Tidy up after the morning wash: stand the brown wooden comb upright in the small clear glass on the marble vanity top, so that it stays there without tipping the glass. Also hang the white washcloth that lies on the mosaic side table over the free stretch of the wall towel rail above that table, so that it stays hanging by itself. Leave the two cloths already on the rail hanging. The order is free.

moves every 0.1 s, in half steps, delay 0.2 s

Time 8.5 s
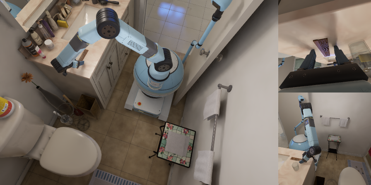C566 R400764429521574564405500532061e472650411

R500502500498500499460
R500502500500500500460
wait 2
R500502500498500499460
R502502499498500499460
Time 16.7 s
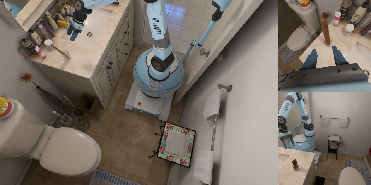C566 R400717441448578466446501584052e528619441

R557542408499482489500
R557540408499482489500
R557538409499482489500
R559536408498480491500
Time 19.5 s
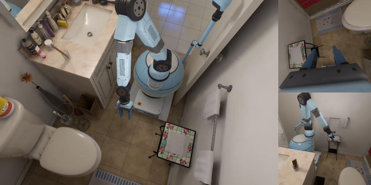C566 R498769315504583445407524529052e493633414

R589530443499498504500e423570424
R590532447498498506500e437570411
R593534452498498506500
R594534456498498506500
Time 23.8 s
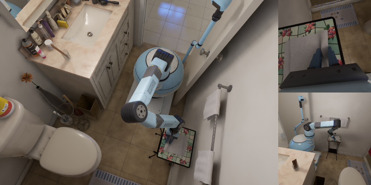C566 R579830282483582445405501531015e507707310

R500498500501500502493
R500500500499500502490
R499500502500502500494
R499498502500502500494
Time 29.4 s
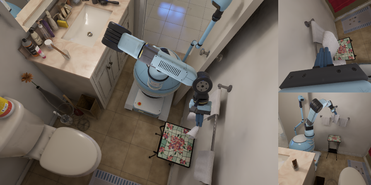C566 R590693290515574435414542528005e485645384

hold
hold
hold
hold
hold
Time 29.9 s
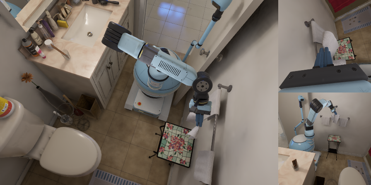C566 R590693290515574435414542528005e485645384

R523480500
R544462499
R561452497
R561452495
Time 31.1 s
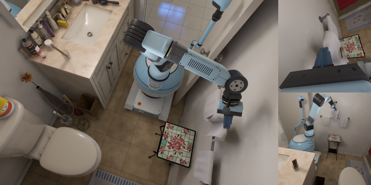C566 R620681285515574435414542528005e512632374

R513550497
R498556501
R491558504
R493556502
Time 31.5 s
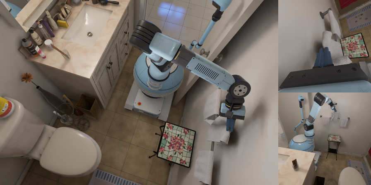C566 R623691284515574435414542528005e517631373

R498554501e504502491
R500554500e507502487
R502552501e512500487
R506548502e516500488
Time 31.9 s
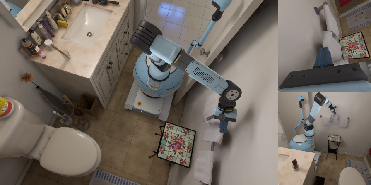C566 R622703284515574435414542528005e518631371

R506546500e516500486
R506542500e516500486
R502526501e511502490
hold
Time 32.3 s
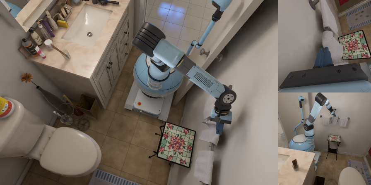C566 R624714284515574435414542528005e521631368

R500498500
hold
hold
hold
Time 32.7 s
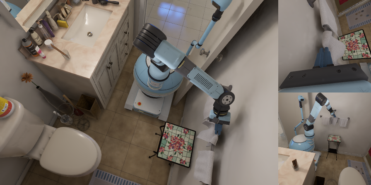C566 R624715284515574435414542528005e522631368

hold
hold
hold
hold
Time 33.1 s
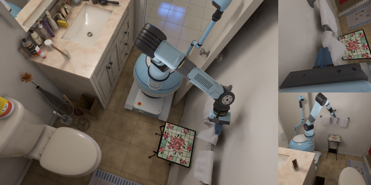C566 R624715284515574435414542528005e522631368

hold
hold
hold
hold
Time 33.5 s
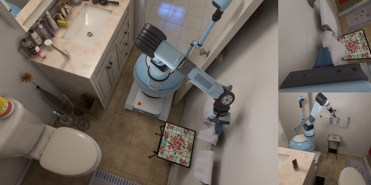C566 R624715284515574435414542528005e522631368

hold
hold
hold
hold
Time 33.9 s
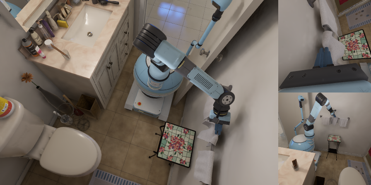C566 R624715284515574435414542528005e522631368

hold
hold
hold
hold
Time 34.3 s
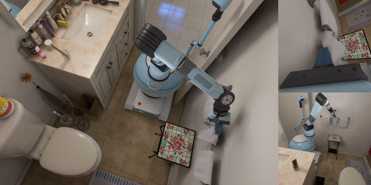C566 R624715284515574435414542528005e522631368

hold
hold
hold
hold
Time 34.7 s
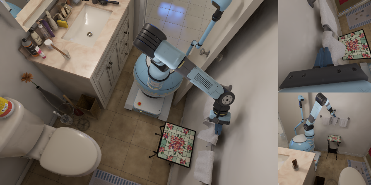C566 R624715284515574435414542528005e522631368

hold
hold
hold
R500498500500500500528
hold
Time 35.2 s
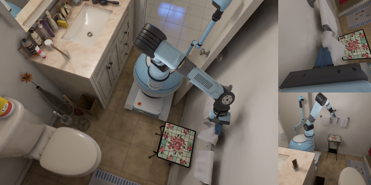C566 R624715284515574435414542528005e522631368

hold
hold
hold
hold
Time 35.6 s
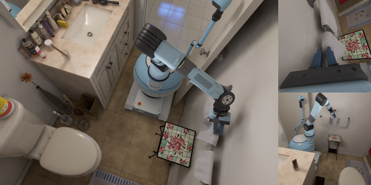C566 R624715284515574435414542528028e522631368

hold
hold
hold
hold
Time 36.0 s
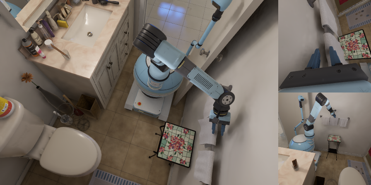C566 R624715284515574435414542528033e522631368

hold
hold
hold
hold
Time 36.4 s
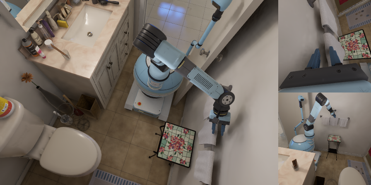C566 R624715284515574435414542528033e522631368

hold
hold
hold
hold
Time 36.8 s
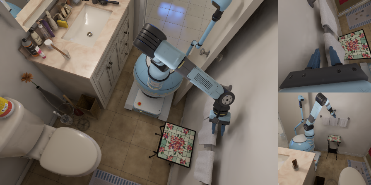C566 R624715284515574435414542528033e522631368

hold
hold
hold
hold
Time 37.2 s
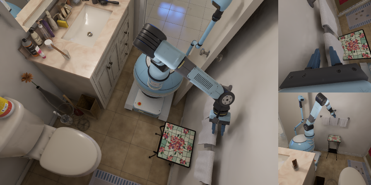C566 R624715284515574435414542528033e522631368

hold
hold
hold
R499494504500500500528
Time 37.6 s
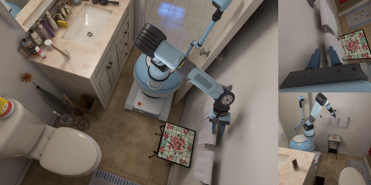C566 R624715284515574435414542528033e522631368

R497476520
R490456537
R475440547e457496547
R458434549e434508547
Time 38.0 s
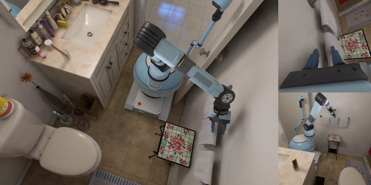C566 R623711288515574435414542528050e520630372

R441436544e417522542
R430444538e410530536
R433454526
R447466521
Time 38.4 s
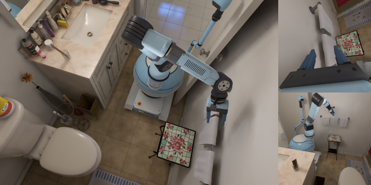C566 R611698297515574435414542528061e503634381

R470480511
R489492503
hold
hold
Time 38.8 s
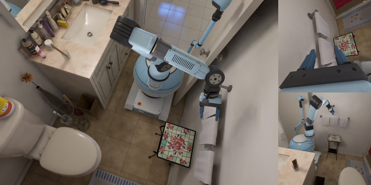C566 R604693299515574435414542528061e495637385

hold
hold
hold
hold
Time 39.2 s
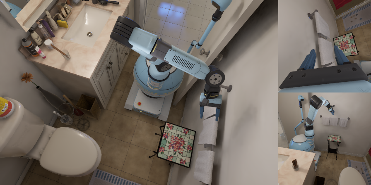C566 R604693299515574435414542528061e495637385

hold
hold
hold
hold
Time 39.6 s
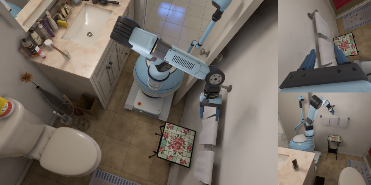C566 R604693299515574435414542528061e495637384

hold
hold
hold
hold
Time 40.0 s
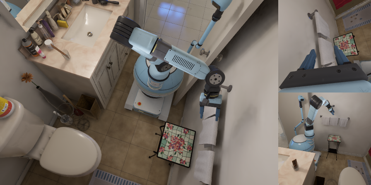C566 R604693299515574435414542528061e495637384

hold
hold
hold
hold
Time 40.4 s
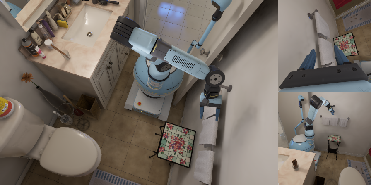C566 R604693299515574435414542528061e495637384

done
